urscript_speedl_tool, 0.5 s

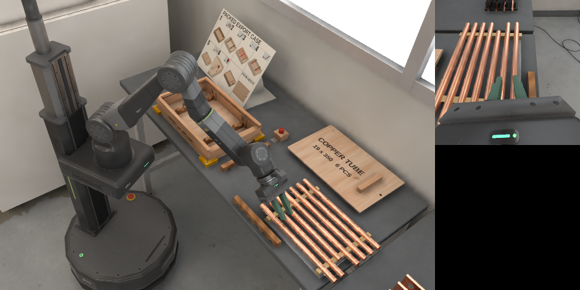R 256 1149 840, 48 71 -51, -72 -1 -69, 24. Base. Camera 1225, 2 70 71, 100 -3 0

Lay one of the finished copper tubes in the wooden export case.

speedl(in_tool([0.072, 0.047, 0.079, -0.24, 0.14, 0.27]), a=5)
rq_move(200)
set_base([0.000, 0.000, 0.000])
